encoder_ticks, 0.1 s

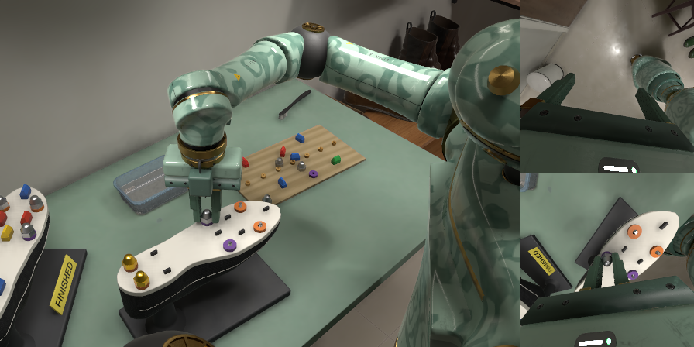R joints 102 28 -82 102 -128 121 112, 483 -95 185, 0 1 -100, -98 -19 0, 18. L joints 126 13 70 109 24 116 14, 202 580 301, 0 0 -100, 0 -100 0, 110. Torso joints 259. Base. Camera 273 466 787, 16 -74 -66, -97 -23 2
3213,2368,1120,3207,588,3428,3320,18,3482,2192,2841,3291,2316,3368,2206,110,259,0,0,2048

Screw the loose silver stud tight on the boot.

3211,2368,1121,3207,586,3429,3330,33,3483,2192,2841,3291,2316,3368,2206,110,259,0,0,2048
